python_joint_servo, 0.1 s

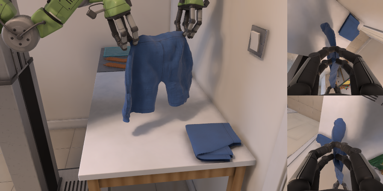R joints -7 -64 91 109 96 165 -5, 353 -198 1133, 30 -10 -95, -34 92 -20, 0, tips 19 -4 147, 18 5 147, -18 7 145, -18 -9 145. L joints -22 41 45 28 138 150 -97, 578 -92 1132, -14 -28 -95, 43 -88 19, 0, tips 19 4 147, 18 -5 147, -18 -9 145, -18 7 145. Torso joints 804. Base. Camera 308 -971 1336, 11 89 -45, 99 -12 -1
right.servo_j([-0.127, -1.115, 1.580, 1.894, 1.675, 2.879, -0.092])
right.gripper.move(0.000)
right.move_thumb(0.019, -0.004, 0.147)
right.move_index(0.018, 0.005, 0.147)
right.move_middle(-0.018, 0.007, 0.145)
right.move_ring(-0.018, -0.009, 0.145)
left.servo_j([-0.392, 0.708, 0.784, 0.486, 2.413, 2.613, -1.685])
left.gripper.move(0.000)
left.move_thumb(0.019, 0.004, 0.147)
left.move_index(0.018, -0.005, 0.147)
left.move_middle(-0.018, -0.009, 0.145)
left.move_ring(-0.018, 0.007, 0.145)
torso.move(0.804)
base.move(0.000, 0.000, 0.000)

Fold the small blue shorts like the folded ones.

right.servo_j([-0.141, -1.146, 1.587, 1.911, 1.652, 2.880, -0.025])
right.move_thumb(0.019, 0.026, 0.126)
right.move_index(0.018, -0.037, 0.114)
right.move_middle(-0.018, -0.030, 0.118)
right.move_ring(-0.018, 0.028, 0.120)
left.servo_j([-0.418, 0.799, 0.686, 0.466, 2.454, 2.559, -1.685])
left.move_thumb(0.019, -0.025, 0.127)
left.move_index(0.018, 0.037, 0.115)
left.move_middle(-0.018, 0.028, 0.119)
left.move_ring(-0.018, -0.030, 0.119)
